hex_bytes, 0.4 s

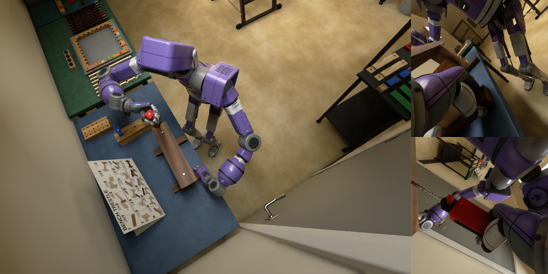R -284 884 416, 51 4 -86, 86 -4 51, 0, tips 12 41 120, 20 55 121, 3 48 122, -12 48 119. L -102 1289 265, -29 95 6, 48 20 -85, 38, tips 14 -20 124, 18 -73 125, 4 -74 125, -12 -75 121. Base. Camera 2111, -6 93 36, 100 6 0

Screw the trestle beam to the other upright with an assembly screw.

800800800800800800FFF8008008008008008008008008007F78067FE800800800800800800C22800800800800800800800800800800800800800800800
